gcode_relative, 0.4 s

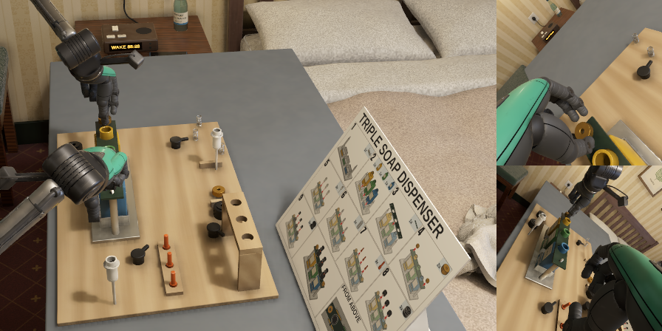R 476 -238 203, 13 26 -96, 17 95 28, 21, tips 16 21 106, 17 72 107, 6 43 75, -10 40 66, -22 39 59. L 507 144 137, 1 -1 -100, -26 -97 1, 28, tips 15 -25 125, 23 -68 126, 6 -68 125, -10 -40 66, -22 -40 59. Base. Camera 483 -1174 902, 20 80 -56, 98 -22 4

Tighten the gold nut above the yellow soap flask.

T1 G91 G1 X0.0 Y0.0 Z0.0 A0.0 B0.0 C0.0 S21.6
T2 G91 G1 X0.6 Y1.1 Z-5.0 A0.7 B0.3 C37.6 S28.1
